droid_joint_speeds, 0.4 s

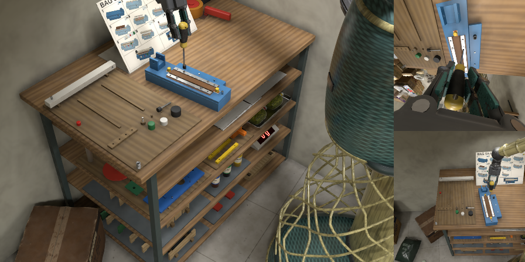R joints 143 47 4 101 -27 -60 -124, 635 -448 231, -22 38 -90, -85 -52 -1, 31. Torso joints 746. Base. Camera 601 1131 1276, -1 -71 -70, -100 1 0

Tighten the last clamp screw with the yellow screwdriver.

[0.00, 0.00, -0.01, 0.02, -0.02, 0.04, 0.00, 1.00, 0.000, 0.000, 0.000, 0.000]
